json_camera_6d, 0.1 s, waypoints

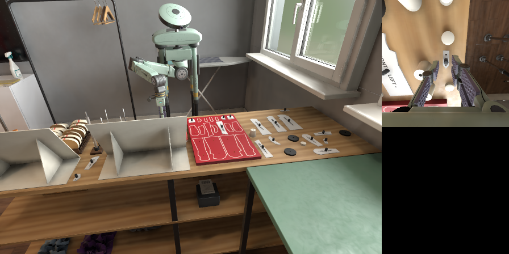R -186 -69 1406, 4 87 49, -7 -49 87, 28. Base. Camera 666, -4 -87 -49
{"arm": {"position": [-0.186, -0.069, 1.406], "rotation": [-0.997, 0.064, -0.039, -0.065, -0.491, 0.869], "gripper": 0.028}, "base": [0.000, 0.000, 0.000]}

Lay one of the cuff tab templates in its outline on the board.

{"arm": {"position": [-0.186, -0.058, 1.412], "rotation": [-0.997, 0.069, -0.046, -0.074, -0.487, 0.870], "gripper": 0.020}, "base": [0.000, 0.000, 0.000]}
